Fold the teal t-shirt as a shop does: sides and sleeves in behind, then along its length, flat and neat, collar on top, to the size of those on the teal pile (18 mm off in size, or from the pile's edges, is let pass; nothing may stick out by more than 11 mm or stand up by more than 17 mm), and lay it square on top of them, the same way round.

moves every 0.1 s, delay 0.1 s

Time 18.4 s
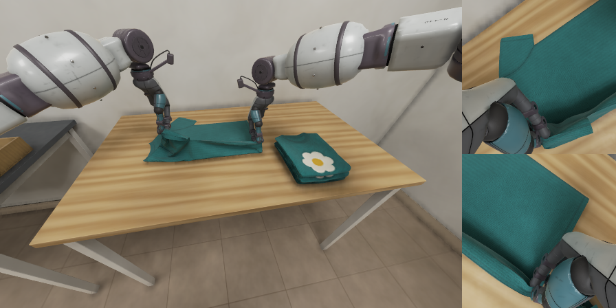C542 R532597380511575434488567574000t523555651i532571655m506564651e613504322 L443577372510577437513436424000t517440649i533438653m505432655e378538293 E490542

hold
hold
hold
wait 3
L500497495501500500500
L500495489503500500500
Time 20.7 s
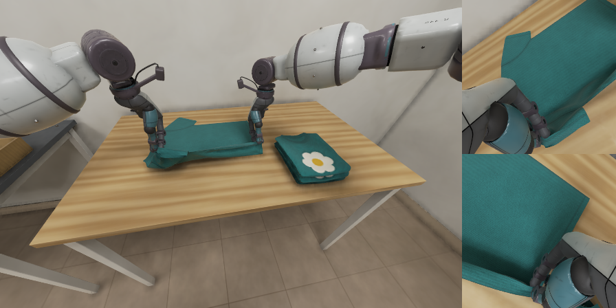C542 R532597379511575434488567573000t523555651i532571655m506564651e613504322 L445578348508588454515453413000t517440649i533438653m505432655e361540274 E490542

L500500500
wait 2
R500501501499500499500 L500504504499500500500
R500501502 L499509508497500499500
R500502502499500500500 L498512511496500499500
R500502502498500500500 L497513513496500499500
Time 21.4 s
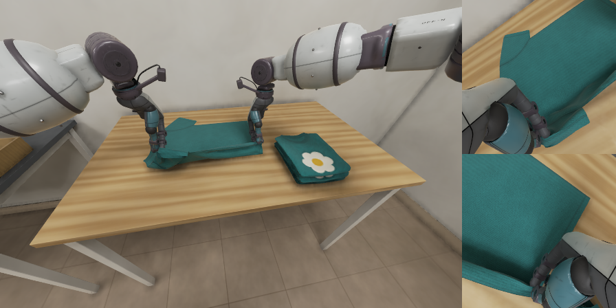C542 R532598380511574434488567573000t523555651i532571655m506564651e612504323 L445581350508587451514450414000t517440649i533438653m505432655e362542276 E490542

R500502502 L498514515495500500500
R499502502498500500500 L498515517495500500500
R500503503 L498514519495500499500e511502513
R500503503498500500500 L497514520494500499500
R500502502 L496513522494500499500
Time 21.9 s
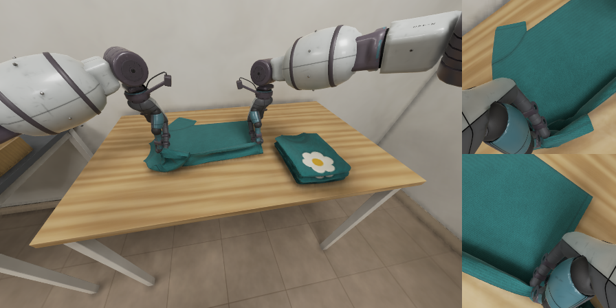C542 R532599381511572431488570571000t523555651i532571655m506564651e610506324 L444588359510581443513442420000t517440649i533438653m505432655e368544283 E490542

R499502503498500499500e499508502 L497512523494500499500
R499503503498500499500e500513503 L497511524495500499500
R500504503498500499500e499511503 L497511524495500499500
R500503502498500500500e498508503 L497509524495500500500
R500502502498500500500 L496507524495500500500
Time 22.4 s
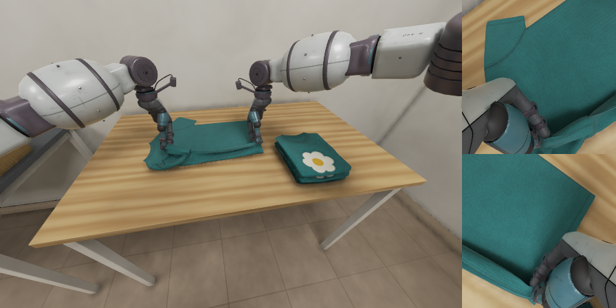C542 R532600382512569429489572569000t523555651i532571655m506564651e609510326 L442593370511575434512433426000t517440649i533438653m505432655e376545291 E490542

R500502502 L497506522495500499500
R499502502499500500500 L497505521496500499500
R499502501498500500500 L497504519497500500500
R500501501 L498503516497500500500
R500501501 L499502509
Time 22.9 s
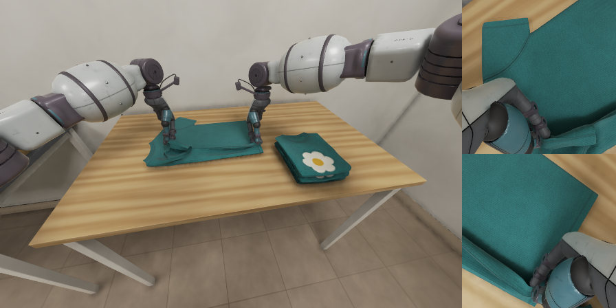C542 R531601383512567427489574566000t523555651i532571655m506564651e607512327 L441596382512567427511426434000t517440649i533438653m505432655e390546301 E490542

hold
hold
hold
hold
hold
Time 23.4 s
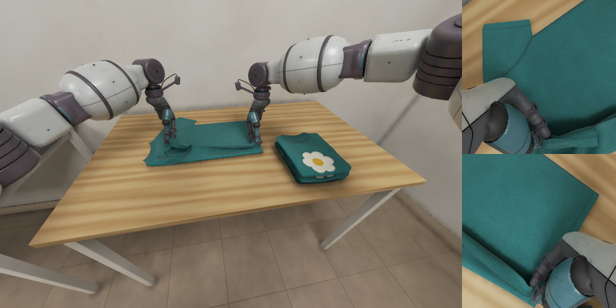C542 R531601383512567427489574566000t523555651i532571655m506564651e607512327 L440597384512567427511426434000t517440649i533438653m505432655e391546302 E490542

hold
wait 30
L499501503
R500501501499500499500 L499502505499500500500
R500502502 L499504507498500500500
R500502502499500500500 L499505509498500500500
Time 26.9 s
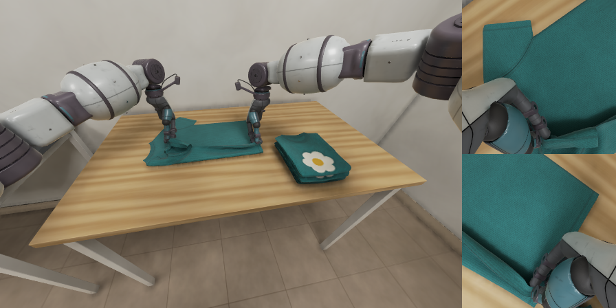C542 R531601383512566426489575566000t523555651i532571655m506564651e606512328 L440597385512566426511425434000t517440649i533438653m505432655e392546303 E490542

R500501503 L499505510498500500500
R499501502499500500500 L500504510498500500500e515496509
R499502502 L499504510498500500500
R499502502499500500500 L499504509
R500501502499500500500 L498505508499500500500
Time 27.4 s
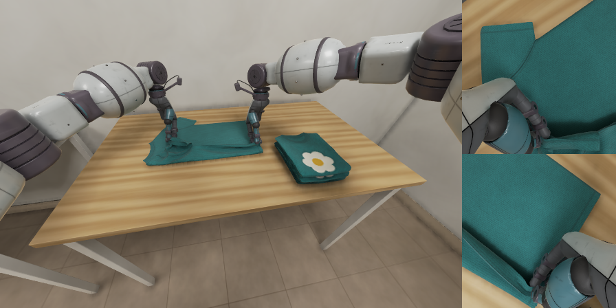C542 R531602385512565425490576564000t523555651i532571655m506564651e604513329 L440600390513563423511422438000t517440649i533438653m505432655e401545308 E490542

R500501501 L499503507499500500500
hold
hold
hold
hold
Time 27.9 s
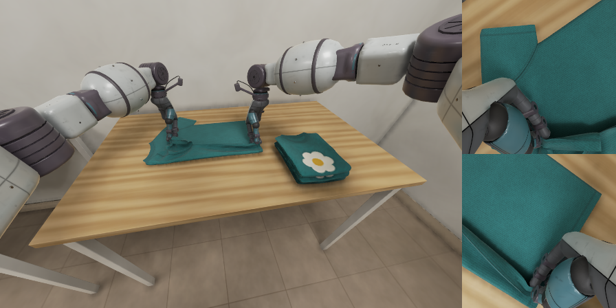C542 R531603385512565425490576564000t523555651i532571655m506564651e604514329 L439601392513562423510422439000t517440649i533438653m505432655e404545309 E490542

L500501500
Ri497477490
R500499500t501516493i497483493m500498499 L500499500t507487495i496511495m501509495
R500498500502500500500t499502499i498492497m500503501 L500498500502500500500t506500501i497503498m501504497
R500497500503500500500t499488503i499502500m500510503 L500497500503500500500t505514504i498492501m501497499
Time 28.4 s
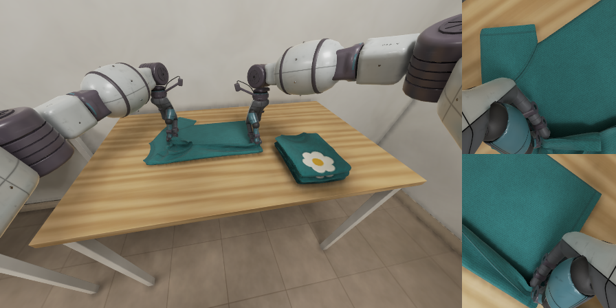C542 R531603385512565425490576564000t522555651i531571655m506564651e604513329 L439600392513562423511422439000t516440649i532437654m505432656e403545309 E490542

R500496499503500501500t499490503i499500500m500507503 L500497499503500500500t506513505i498495501m501500499
R500497499503500501500t500486502i499504500m500508502 L500497500502500501500t508520505i498491501m501498499
R500498500503500500500t500495501i500502500m500502501 L500498500502500501500t507513503m500499500
R500498500502500500500t500496500i500504500m500504500 L500498500503500500500t501507500i500494500m500496500
R500497500502500501500t500500499i500501500m500501500 L499499499503500500500t499499499i500499500m500498500
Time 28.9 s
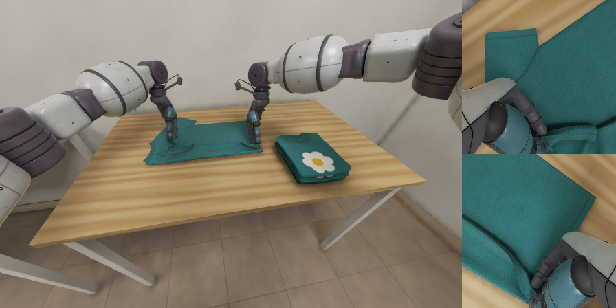C542 R531601385512569429489572568013t521541654i530574655m506575655e606511327 L439599393512566426511425435010t524459654i529428654m506429654e399545307 E490542

R500497499503500501500t500497500i500504500m500504500 L500498499503500500500t498501499i500497500m500496500
R501497499503500500500t500499500i500501500m500501500 L500497500502500500500t499500500i500499500
R501498500503500500500t500496500i500504500m500503500 L500497500502500501500t499504500i500495500m500495500
R499497501503500501500t500494500i500507500m500506500 L500498501503500501500t499507500i500493500m500493500
R499496506506500501500t500491500i500510500m500509500 L500497505507500501500t500510500i500490500m500490500
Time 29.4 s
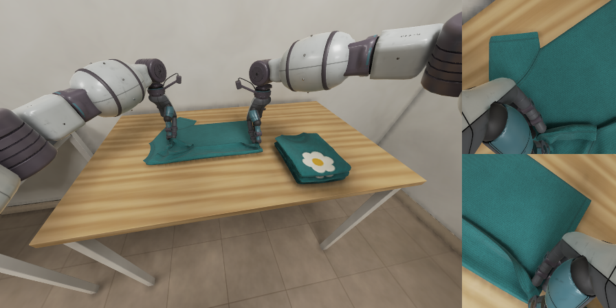C542 R531600385511572432488569571018t521539653i530577655m506578655e609510326 L439598393512570429512428431016t522460653i530424654m506424654e397545306 E490542

R498494511509500501500t500491500i500509500m500509500 L499494509510500501500t500510500i500490500m500490500
R498493512510500502500i500505500 L498492510511500502500
R498492512511500502500 L498493510511500502500
R499492513511500502500 L498492511511500502500e489493493
R498491512511500501500 L498491511512500502500
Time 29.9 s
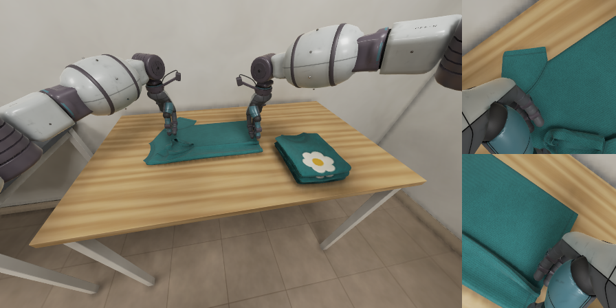C542 R530597391509583446486555582040t521528653i530588655m506589655e612506323 L439596398509582444514443419040t521472653i530412654m506412654e391542302 E490542

R498490512511500501500 L499489510512500502500
R498489512511500502500 L499489510512500501500
R499488512511500502500 L498488510512500501500
R499487512511500502500e508495494 L499488510511500502500
R498486512511500502500e508498495 L499486509511500502500
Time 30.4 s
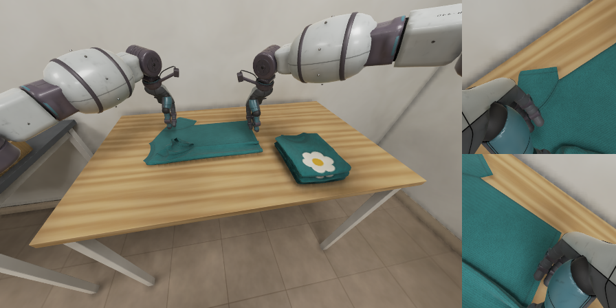C542 R529591399506593464485537592040t521528653i530588655m506589655e616502320 L438590405506593463515462409040t521472653i530412654m506411654e386540299 E490542

R498487510510500502500e508496494 L499486509511500502500
R499492506506500501500 L499492505507500501500
L500498502
hold
hold
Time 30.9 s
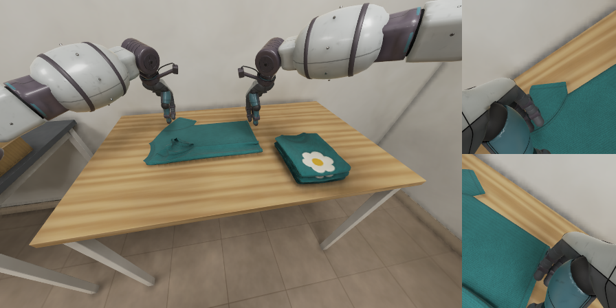C542 R528587403504597474484526595040t521528653i530588655m506589655e618501319 L437586408504597475516474405040t521472653i530412654m506411654e383539297 E490542

R500500500
hold
R499499503501500500500t500502500i500499500m500499500 L502500494501501500500t500496500i500503500m500503500
R499500509t501506499i500496499m500497499 L505500484503502500500t500492500i500506500m500507500
R498500514502500500500t500502500i500499500m500499500 L508500476504503500500t500490500i500509500m500510500
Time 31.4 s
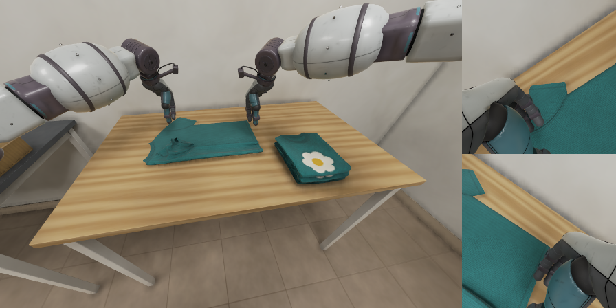C542 R528587404504597475484525595038t521529653i530587655m506588655e616501319 L438586407504597476515475404036t521470653i530413654m506413654e380540295 E490542

R496499516503500501500t500505499i500497499m500498499 L510501471505503500500t500496500m500505500e478501481
R496500518503500501500t500498500i500501500m500499500 L512502469506504500500t500497500i500505500m500505500
R497501519503500500500 L512503468506505500500t500501500i501500500m500501500
R497502520503500500500t500497501i500501501 L511505469506505500500t501493498i500504499m500503499
R497502520504500501500 L510507471507505500500t500499500i500501500m500502500
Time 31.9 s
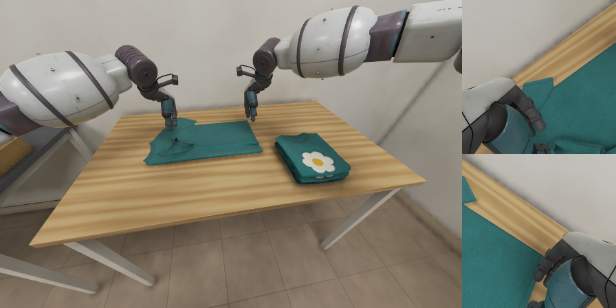C542 R526587414504598479484521596035t522530653i530586654m506586654e611502323 L444587391502599487508487401021t521463653i530421654m506422654e369543284 E490542

R497502520504500501500 L510510473507505500500i499500500m500501500e483507480
R497503519504500500500 L509512476507505500500t500492498i500505499m500503499e485505482
R497504518504500500500 L508512480507505499500t499500500i500500501m500501500e487508483
R497506517505500501500 L506514484506505499500t500498500i500501500m500501500
R497505517505500501500 L504515488506505500500t501493498i500505498m500503499
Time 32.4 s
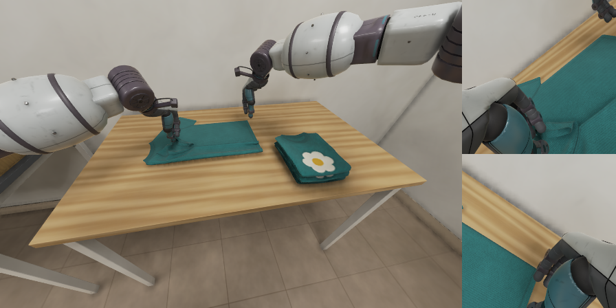C542 R524589424503599486484514598036t521529653i530586655m506586654e607505325 L448592378501600501499501400013t521458652i530424654m506425654e361547274 E490542

R498507514504500501500 L504515491506505500500t500501500i500501499m500499500
R498508513504500501500e498509503 L503515494505504500500t500504501i500498501
R498509511504500500500e500513503 L501513496504503500500t499506502
R498509509504500500500e501514503 L501511498503502500500
R499509508504500501500e502514503 L500508499
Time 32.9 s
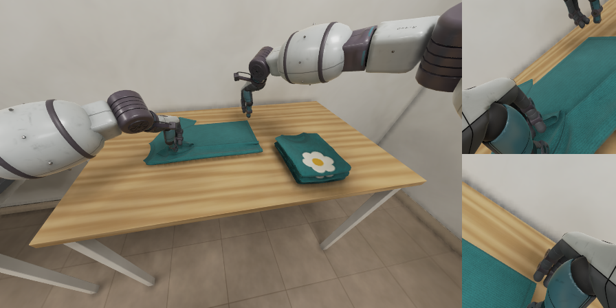C542 R523593432501600493483507598036t521529653i530586655m506586654e605510328 L450599375501599511491511401016t521460653i530424655m506424654e358552269 E490542

R499508507504500501500e502509501 L500506500
R500508505503500500500e500508502 L500505500
R499507504503500500500e499505502 L500506500
R500506504 L500505500
R500506502502500501500 L500504500
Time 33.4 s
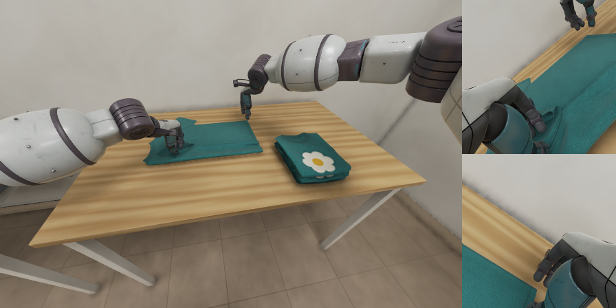C542 R522597435501600499483501599036t521529653i530586655m506586654e605514328 L450603375501599511491512401016t521461653i530424655m506424654e358554268 E490542

hold
L500500500
hold
hold
L500501500503501500500
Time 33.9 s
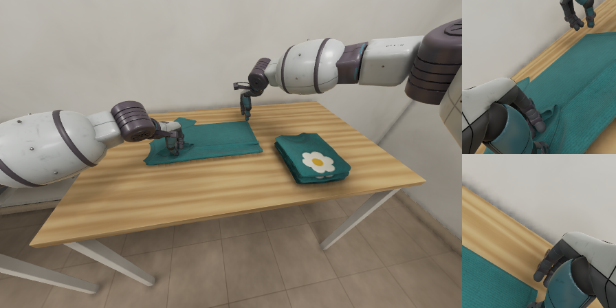C542 R522598436500600500483500599036t521529653i530586655m506586654e606515328 L450604375501599511491512401016t521461653i530424655m506424654e358554268 E490542

L500502499504501500500t500501500i500498500m500498501
L500502500t500502500
L500502503499500500500
L500502504t500506500i500496500m500496500
L500501504498500500500t500503500i500499500m500499500
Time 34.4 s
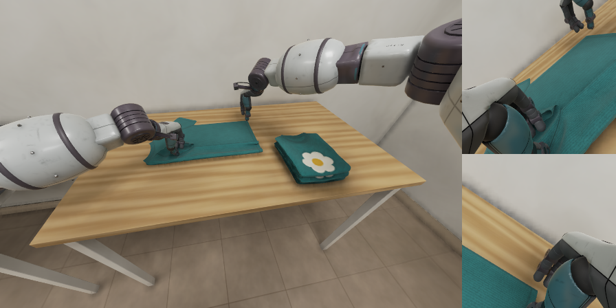C542 R522598436500600500483500599036t521529653i530586655m506586654e606515328 L450604376501599514490514401021t521463653i530421655m506421655e358555268 E490542

L500501503498500500500t500506500i500496500m500496500
L500501503498500500500t500504500i500499500m500499500
L501501503t500507500i500495500m500495500
L501501504499500500500t500505501i500498500m500498500
L500501504t501508501i500495500m500495500
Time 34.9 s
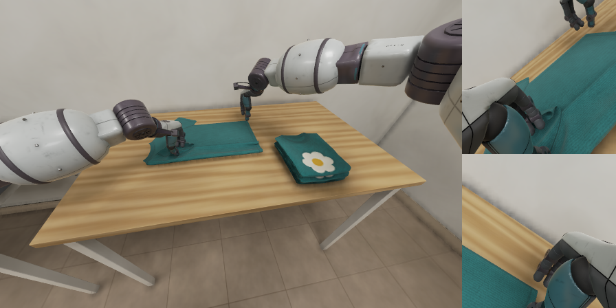C542 R522598436500600500483500599036t521529653i530586655m506586654e606515328 L450604377501599510490510401032t521469653i530416655m506416655e359554270 E490542

L500501503499500500500t501506501i500498500m500498500
L500501503t501508500i500495500m500495500
L500501503499500500500t500505500i500499500m500499500
L500501503t501507500i500496500m500496500
L501501503t500504500i500498500m500498500
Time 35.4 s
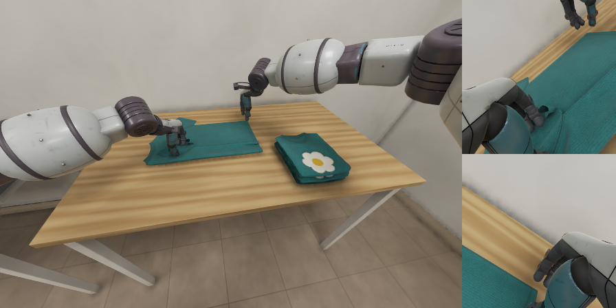C542 R522598436500600500483500599036t521529653i530586655m506586654e606515328 L450604379501600508490508401043t521476653i530412655m506412655e360554272 E490542

L501501503499499500500t500507500i500495500m500495500
L500501503t501504500i500498500m500498500
L500501503t501507500i500495500m500495500
L500501503t501504500i500498500m500498500
L501501503t500506500i500495500m500495500
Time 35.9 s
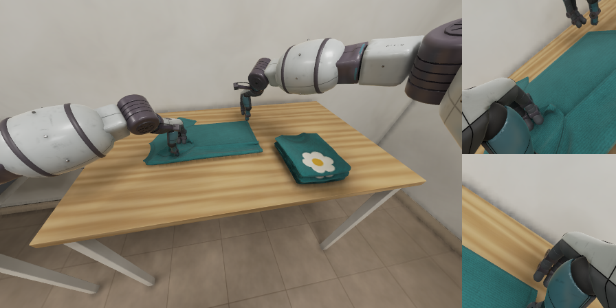C542 R522598436500600500483500599036t521529653i530586655m506586654e606515328 L450604381501600507491507401056t522482653i530406655m506406655e361554273 E490542

L501501503499501500500t500504500i500498500m500498500
L501501503t500506500i500495500m500495500
L500501503t500503500i500498500m500498500
L500501503t501505500i500495500m500495500
L500500503t501503500i500498500m500498500
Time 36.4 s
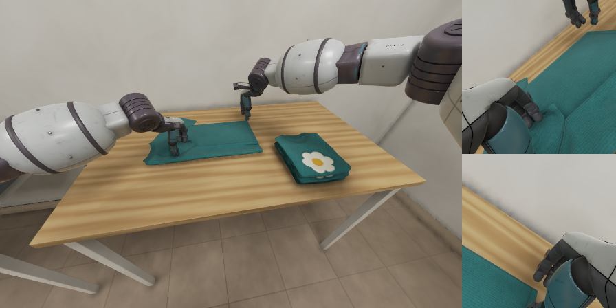C542 R522598436500600500483500599036t521529653i530586655m506586654e606515328 L451604382501600506490506401066t521488653i530401655m506401655e362554274 E490542

L500501503500499501500t501505500i500495500m500495500e501496503
L500501503t500503500i500498500m500498500
L500500503500500500500t500505500i500495500m500495500
R500500500 L500500503t500502500i500498500m500497500
L500501503t500504500i500495500m500495500
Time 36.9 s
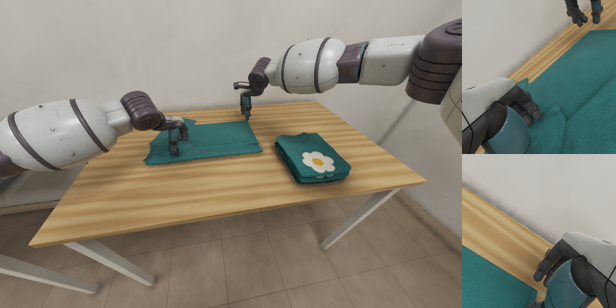C542 R523598435500600500483500599036t521529653i530586655m506586654e606514328 L451604384500600506490506401077t522493653i530395655m505395655e363552276 E490542

L501501503500500500500t500502500i500498500m500498500
L501500503t500505500i500495500m500495500
L500500503t500503500i500498500m500498500
L500500503500500500500t500505500i500495500m500495500
L500500503t500503500i500497500m500498500
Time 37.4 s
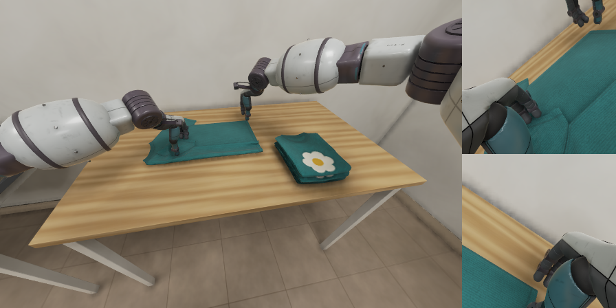C542 R523598435500600500483500599036t521529653i530586655m506586654e606514328 L451604385500600505490505401088t522498653i530390655m505390655e364552277 E490542

L500500503t500505500i500495500m500495500
L500500503500500500500t500503500i500497500m500497500
L500500503t500505500i500495500m500494500
L500500503t500508499i500493499m501493499
Lt500509499i500492500m501492500
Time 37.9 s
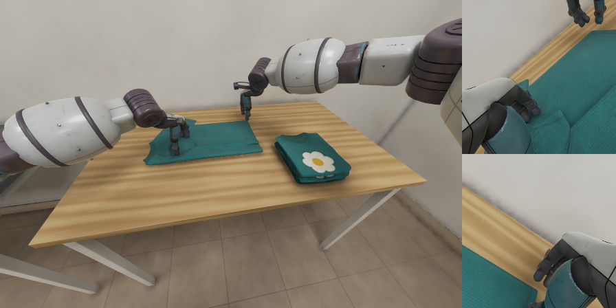C542 R523598435500600500483500599036t521529653i530586655m506586654e606514328 L451604387500600505490505401103t521506653i530382655m506382655e365552278 E490542

Lm500494500
Lt501502500
Lt500498501
L500500500499500500500t500497501
Lt500497501
L500499500500500500500
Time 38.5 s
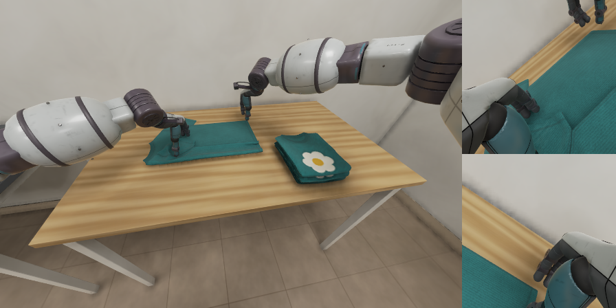C542 R523598435500600500483500599036t521529653i530586655m506586654e606514328 L451604387500600504490504401112t522510653i530377655m506376655e365552278 E490542

L500495501
L500490502
L500487502
L500488502t500499500i500501500m500501500
L499491504t500495500i500504500m500505500
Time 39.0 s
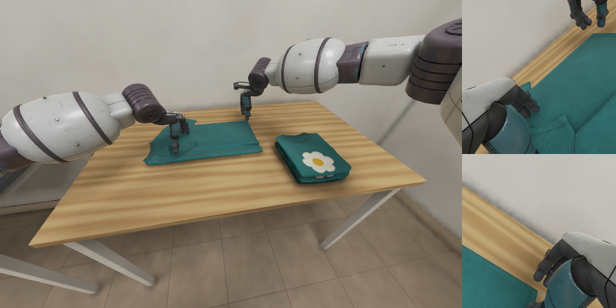C542 R523598435500600500483500599036t521529653i530586655m506586654e606514328 L451600388500600504490504401111t522508653i530377655m506376655e365550278 E490542

L497493505500499500500t500492500i500507500m500508500
L497494506500498500500t499490500i500509500m500510500
L496494507500498500500t499490500i500510500m500510500
L496494509500498500500t500490500i500510500m500511500e503493504
L496493510499498500500t500490500i500510500m500511500
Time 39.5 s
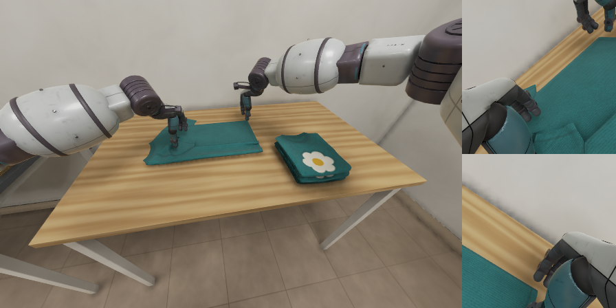C542 R523598435500600500483500599036t521529653i530586655m506586654e606514328 L449596391500600504493504400085t521495654i530390655m506389655e366548280 E490542

L495493511499497500500t500491500i500510500m500511500
L494495513500497500500t500491500i500510500m500511500
L494495515500497500500t500491500i500511500m500511500
L494495516500497500500t500491500i500511500m500511500
L493495517500497500500t500491500i500506500m500506500
